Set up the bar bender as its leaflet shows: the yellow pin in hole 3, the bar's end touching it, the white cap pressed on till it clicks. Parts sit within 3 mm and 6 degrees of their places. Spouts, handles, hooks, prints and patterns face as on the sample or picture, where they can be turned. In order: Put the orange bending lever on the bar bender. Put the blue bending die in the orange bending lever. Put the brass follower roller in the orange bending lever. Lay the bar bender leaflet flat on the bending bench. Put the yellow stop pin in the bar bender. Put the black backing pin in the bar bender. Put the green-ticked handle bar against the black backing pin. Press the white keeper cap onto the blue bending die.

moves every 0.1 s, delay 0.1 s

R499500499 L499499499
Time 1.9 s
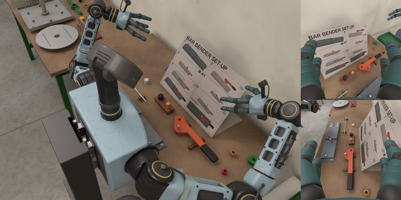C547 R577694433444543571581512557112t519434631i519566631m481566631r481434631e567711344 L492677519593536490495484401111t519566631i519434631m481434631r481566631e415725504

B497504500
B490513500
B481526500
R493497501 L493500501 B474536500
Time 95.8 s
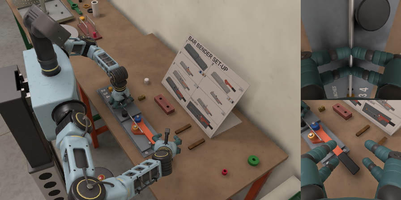C547 R515745420513557581599500484047t519468631i519531631m481530631r481469631e456681330 L460780498499600501416500445000t519508607i519493607m481493607r481507607e412729556

Lt500506501i500494501m500494501r500506501
Lt500504502i500495502
Lm500498502r500503502
Lm500498501r500502501
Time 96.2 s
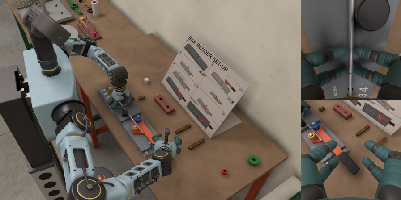C547 R515745420513557581599500484047t519468631i519531631m481530631r481469631e456681330 L460780498500600501416500445012t519515609i519486609m481486608r481514608e412729556

hold
L498496501
L498489501
L500478503
L504466509
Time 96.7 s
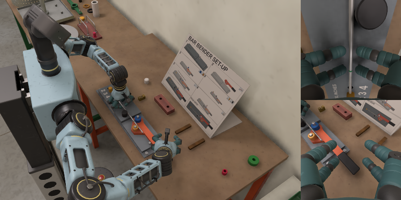C547 R515745420513557581599500484047t519468631i519531631m481530631r481469631e456681330 L460777498500600500416500445013t519515609i519485609m481485609r481515609e412728557

L509460517
L514460526
L516466530
L514475527
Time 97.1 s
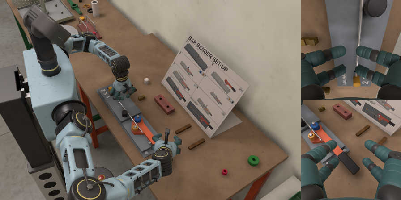C547 R515745420513557581599500484047t519468631i519531631m481530631r481469631e456681330 L464765504500600500416500445013t519515609i519485609m481485609r481515609e413722560

L510484521
L505491512
L502496506
hold
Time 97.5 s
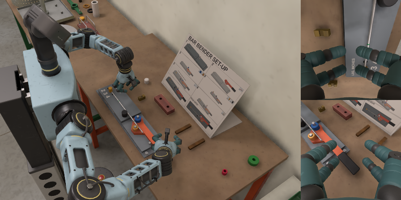C547 R515745420513557581599500484047t519468631i519531631m481530631r481469631e456681330 L467761509499600500416500445013t519515609i519485609m481485609r481515609e413719561

hold
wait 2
Lt500502502i500498502m500499502r500501502
Lt500511513i500489513m500490513r500511513
Lt500527521i500471522m500471522r500529522
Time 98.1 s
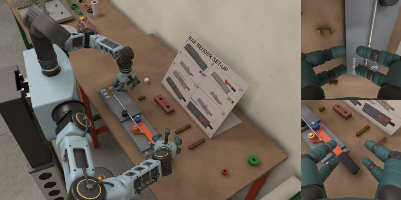C547 R515745420513557581599500484047t519468631i519531631m481530631r481469631e456681330 L467761510500600501416500445019t519518614i519482613m481482613r481518613e413719561

Lt500542519i500460520m500459520r500540520
Lt500536509i500464511m500464511r500536511
Li500473501m500473501r500527501
Lt500510499m500486499r500514499
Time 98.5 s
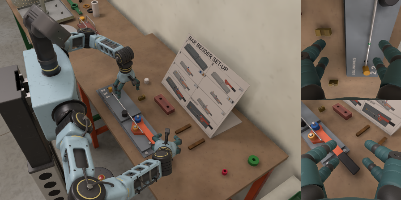C547 R515745420513557581599500484047t519468631i519531631m481530631r481469631e456681330 L467761510500600501416500445104t519561632i519441633m481441632r481559632e413719561

Lt500505499
hold
L501500504498499498500t500489500i500511500m500511500r500489500
L506500513494497494500t500488500i500512500m500512500
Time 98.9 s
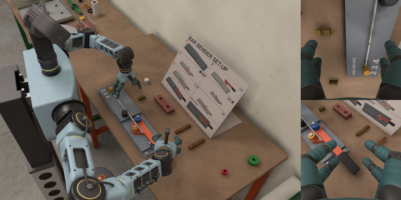C547 R515745420513557581599500484047t519468631i519531631m481530631r481469631e456681330 L467761510500600500416500445110t519563632i519437631m481436632r481563632e413719561

L512500525488494489500t500489500i500512500m500510500r500490500
L518501538482491483500t500490499i500511499m500510499r500490499
L523501548478489479500t500489500i500511500m500510500r500490500
L526502554476488476500t500489500i500511500m500510500r500490500
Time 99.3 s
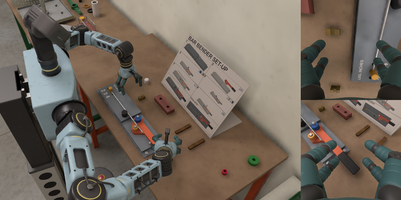C547 R515745420513557581599500484047t519468631i519531631m481530631r481469631e456681330 L473761519514598484421501438079t519547631i519452631m481451631r481549631e399716566

L528503557475487474500t500488500i500512500m500511500r500489500
L528504558475486473500t500489500i500512500m500510500r500490500
L528507558475486473500t500489500i500512500m500511500r500489500
L527511557475485473500t500495500i500505500m500511500r500489500
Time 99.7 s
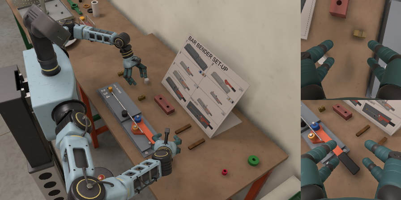C547 R515745420513557581599500484047t519468631i519531631m481530631r481469631e456681330 L482763535542582462431502428051t519533631i519465631m481462632r481538632e384712569

L523515552478486476500t500496500i500505500m500505500r500495500
L517519542484489482500t500499500i500501500
L510518528490492488500t500493498i500509498m500507498r500493498
L505512514t500499500i500502500m500503500r500497500
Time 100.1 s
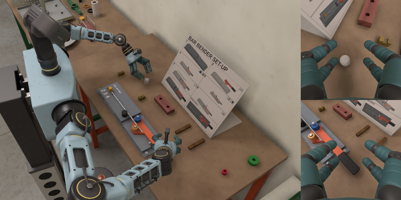C547 R515745421513557581599500484047t519468631i519531631m481530631r481469631e456681330 L489767549562562453440499420042t519529631i519470631m481469631r481531631e381715567

Lt500501500
L500502501m500499500r500501500
hold
hold
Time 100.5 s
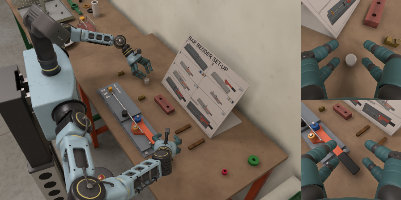C547 R515745420513557581599500484047t519468631i519531631m481530631r481469631e456681330 L490769550565560453442500419042t519530631i519471631m481470631r481529631e381716567

hold
L501505498
L503511497
L505517495
L505520495
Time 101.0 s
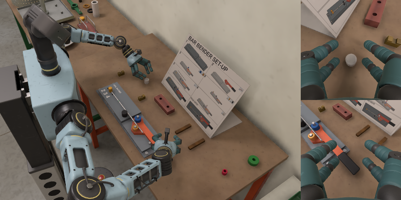C547 R515745420513557581599500484047t519468631i519531631m481530631r481469631e456681330 L491771550565560453442500419042t519530631i519471631m481470631r481530631e382718566

L505519495
L504515496
L502510498
hold
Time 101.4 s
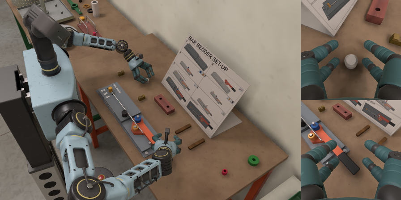C547 R515745420513557581599500484047t519468631i519531631m481530631r481469631e456681330 L493777548565560453442500419042t519530631i519471631m481470631r481530631e384722565

hold
hold
hold
Lm500509500r500492500
Lm500513500r500487500
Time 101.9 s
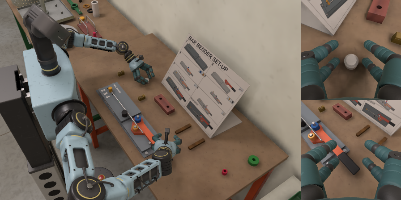C547 R515745420513557581599500484047t519468631i519531631m481530631r481469631e456681330 L493778548565560453442500419042t519530631i519471631m481471631r481529631e384722564

Lm500519495r500481495
Lm500519494r500481494
Lm500519493r500481493
Lm500518493r500482493
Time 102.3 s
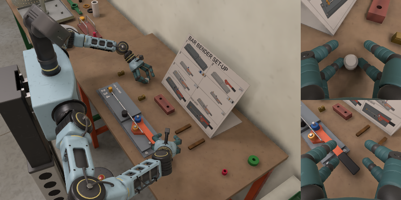C547 R515745420513557581599500484047t519468631i519531631m481530631r481469631e456681330 L493778548565560453442500419042t519530631i519471631m481481630r481519630e384722564

hold
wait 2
L499491499
L499481498500502500500
L499466493500505499500
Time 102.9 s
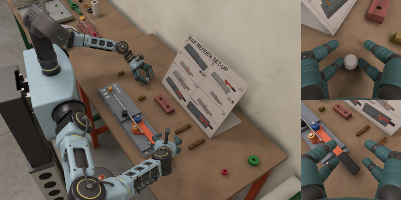C547 R515745420513557581599500484047t519468631i519531631m481530631r481469631e456681330 L493776548565560453441500419042t519530631i519471631m481481630r481519630e384721565

L498455485500508499500
L496453471500511500500
L494457457500513500500
L492468445500513500500
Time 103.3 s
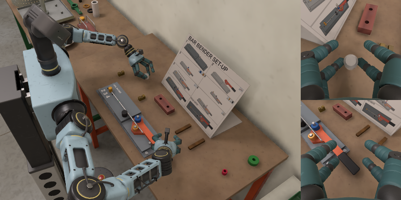C547 R515745420513557581599500484047t519468631i519531631m481530631r481469631e456681330 L492762541560560447434500425042t519530631i519471631m481481630r481519630e383717567

L491478438500513500500
L490488433500514500500
L490494431500514500500
L491498431499514500500
